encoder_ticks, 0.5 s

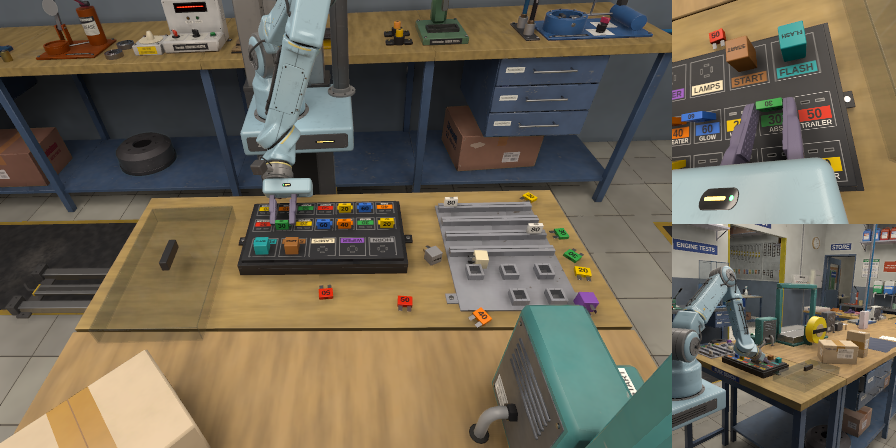R joints -29 50 -27 136 16 -65 -138, 559 34 916, 82 -3 -58, -3 -100 1, 29. Torso joints 585. Base. Camera 1229 185 1485, -75 -3 -66, 1 100 -5
1722,2614,1745,3598,2228,1305,476,29,585,0,0,2048

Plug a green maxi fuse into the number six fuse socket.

1714,2568,1732,3605,2193,1354,464,29,585,0,0,2048
